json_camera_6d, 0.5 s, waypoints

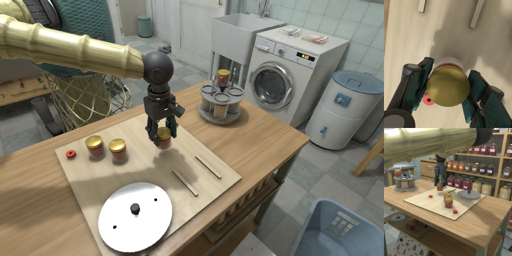R -97 21 685, -3 76 65, -77 40 -49, 54. Base. Camera 565, 3 -76 -65
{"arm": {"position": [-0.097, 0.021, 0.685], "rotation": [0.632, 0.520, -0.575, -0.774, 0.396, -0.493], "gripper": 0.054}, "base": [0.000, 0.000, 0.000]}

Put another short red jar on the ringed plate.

{"arm": {"position": [0.026, -0.130, 0.703], "rotation": [0.651, 0.514, -0.559, -0.758, 0.406, -0.510], "gripper": 0.046}, "base": [0.000, 0.000, 0.000]}
